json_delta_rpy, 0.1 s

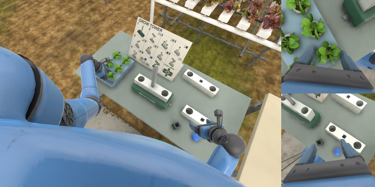R 350 -196 204, 47 26 -85, 48 -88 0, 80. L 515 417 65, 25 -35 -91, -81 -58 0, 83. Base. Camera 88 22 891, 41 16 -90, 36 -93 0

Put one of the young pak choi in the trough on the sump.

{"left": {"position": {"x": 0.3, "y": 0.1, "z": -0.4}, "grip": 0.84}}
